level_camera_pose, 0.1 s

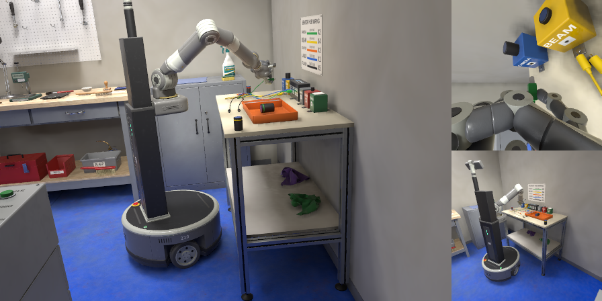R 264 301 2473, 48 48 73, -10 86 -50, 7, tips 0 -4 166, 30 -53 61, 0 26 183, -30 -54 60. Base. Camera 1274, -2 30 95, 100 8 0
R566575868548548573490586450007t500500500i500500500m500500500r500500500 B500500500

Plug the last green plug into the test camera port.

R566575872547558566493578437000t500510494i500500499m500479494r500500499
